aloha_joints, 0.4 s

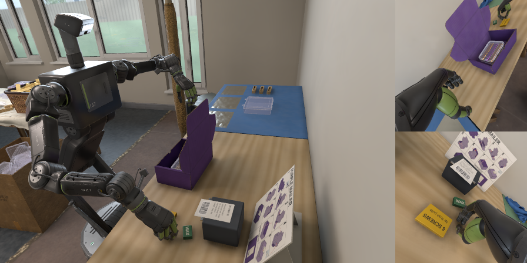R joints 40 37 -27 69 46 -60 0, 612 -351 13, -1 1 -100, 99 13 -1, 5, tips 16 41 120, 23 61 123, 6 60 123, -10 40 63, -21 39 57. L joints 57 80 -46 130 78 -68 25, 402 271 217, 0 0 -100, -91 42 0, 60, tips 15 -9 124, 21 -84 125, 4 -84 125, -12 -85 122, -27 -87 109. Torso joints 419. Base. Camera 971 -784 658, -39 80 -46, 91 40 -8
[0.992, 1.398, -0.807, 2.276, 1.354, -1.181, 0.441, 0.62, 0.015, -0.009, 0.124, 0.021, -0.084, 0.125, 0.004, -0.084, 0.125, -0.012, -0.085, 0.122, -0.027, -0.087, 0.109, 0.693, 0.652, -0.477, 1.210, 0.803, -1.044, -0.005, 0.05, 0.016, 0.041, 0.120, 0.023, 0.061, 0.123, 0.006, 0.060, 0.123, -0.010, 0.040, 0.063, -0.021, 0.039, 0.057, 0.419, 0.000, 0.000, 0.000]

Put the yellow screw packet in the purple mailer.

[0.992, 1.398, -0.807, 2.275, 1.353, -1.181, 0.441, 0.62, 0.015, -0.010, 0.124, 0.021, -0.084, 0.125, 0.004, -0.084, 0.125, -0.012, -0.086, 0.122, -0.027, -0.087, 0.109, 0.700, 0.657, -0.476, 1.219, 0.805, -1.057, -0.001, 0.26, 0.015, 0.028, 0.124, 0.023, 0.066, 0.125, 0.006, 0.068, 0.126, -0.010, 0.040, 0.066, -0.022, 0.039, 0.060, 0.419, 0.000, 0.000, 0.000]
